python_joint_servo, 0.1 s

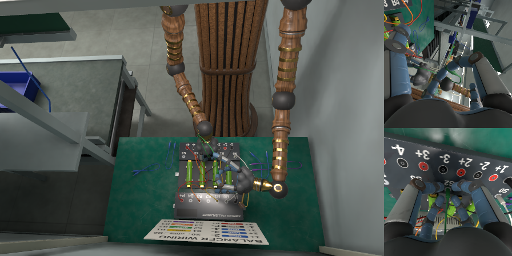R joints -65 -12 40 102 4 -80 -29, 520 -119 58, 22 4 -97, 55 82 16, 34, tips 0 -27 178, 26 0 178, 0 26 179, -26 0 179. L joints 3 32 -13 56 84 -97 143, 693 -70 325, -26 -94 -22, 77 -34 54, 4, tips 0 11 162, 116 0 177, 1 -12 162, -116 0 177. Torso joints 623. Base. Camera 934 -63 1466, -39 -11 -92, -4 99 -10
right.servo_j([-1.133, -0.207, 0.699, 1.778, 0.073, -1.393, -0.509])
right.gripper.move(0.034)
right.move_thumb(0.000, -0.027, 0.178)
right.move_index(0.026, 0.000, 0.178)
right.move_middle(0.000, 0.026, 0.179)
right.move_ring(-0.026, 0.000, 0.179)
left.servo_j([0.056, 0.564, -0.230, 0.984, 1.469, -1.692, 2.494])
left.gripper.move(0.004)
left.move_thumb(0.000, 0.011, 0.162)
left.move_index(0.116, 0.000, 0.177)
left.move_middle(0.001, -0.012, 0.162)
left.move_ring(-0.116, 0.000, 0.177)
torso.move(0.623)
base.move(0.000, 0.000, 0.000)

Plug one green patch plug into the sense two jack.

right.servo_j([-1.132, -0.207, 0.698, 1.787, 0.073, -1.401, -0.509])
right.gripper.move(0.032)
right.move_index(0.022, 0.000, 0.176)
right.move_middle(0.000, 0.022, 0.177)
right.move_ring(-0.022, 0.000, 0.177)
left.gripper.move(0.000)
left.move_thumb(0.000, 0.000, 0.152)
left.move_index(0.116, 0.000, 0.176)
left.move_middle(-0.002, 0.006, 0.148)
left.move_ring(-0.117, 0.000, 0.176)
